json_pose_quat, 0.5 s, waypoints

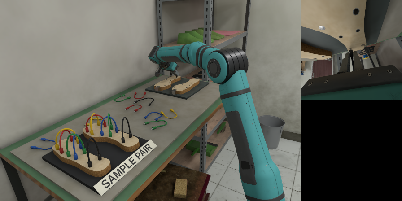R 751 -542 68, -15 -71 -69, 98 -20 0, 11. Camera 47 670 490, 56 -73 -39, -81 -58 -6
{"arm": {"position": [0.751, -0.542, 0.068], "rotation": [0.251, 0.711, 0.581, -0.307], "gripper": 0.011}}

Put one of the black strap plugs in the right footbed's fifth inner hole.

{"arm": {"position": [0.750, -0.541, 0.066], "rotation": [0.249, 0.712, 0.581, -0.305], "gripper": 0.009}}
